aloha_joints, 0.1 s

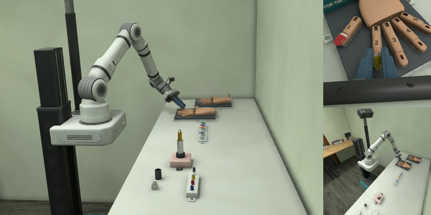R joints -63 46 105 108 -56 -35, 458 402 54, 73 -30 -61, -40 -92 -1, 13. Torso joints 494. Base. Camera 661 -1678 581, -15 96 -25, 99 14 -4
[-1.106, 0.798, 1.836, 1.877, -0.975, -0.607, 0.12, 0.494, 0.000, 0.000, 0.000]

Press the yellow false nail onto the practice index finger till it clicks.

[-1.106, 0.807, 1.835, 1.873, -0.972, -0.599, 0.00, 0.494, 0.000, 0.000, 0.000]
